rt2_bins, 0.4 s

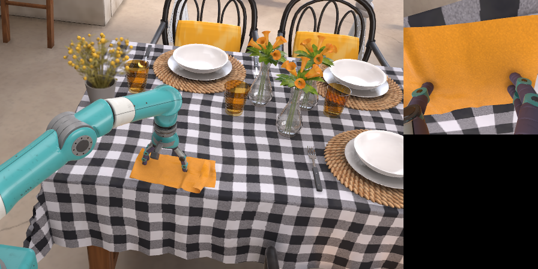R 489 -352 774, 9 -1 -100, 13 99 1, 102, tips 0 -58 122, 10 58 123, -10 58 123. Camera -504 -508 1628, 80 5 -59, 12 -99 7

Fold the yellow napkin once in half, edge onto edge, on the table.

0 129 129 144 128 128 131 55 128 137 128 128 118 128 128 118 128
